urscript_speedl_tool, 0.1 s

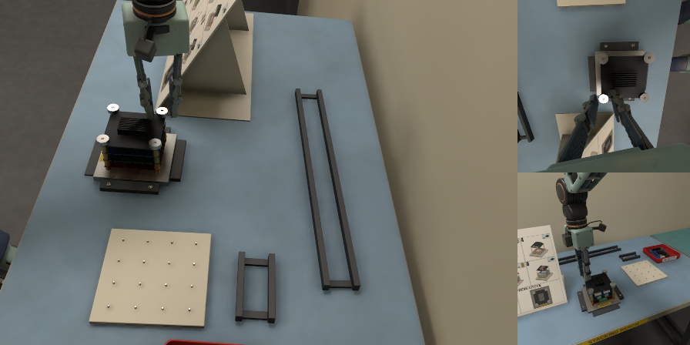R -118 577 682, 0 100 0, -97 0 -23, 28. Base. Camera 675, 7 73 68, 100 -9 0

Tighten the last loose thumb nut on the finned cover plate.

speedl(in_tool([0.002, 0.003, 0.003, 0.00, 0.00, -2.09]), a=5)
rq_move(203)
set_base([0.000, 0.000, 0.00])
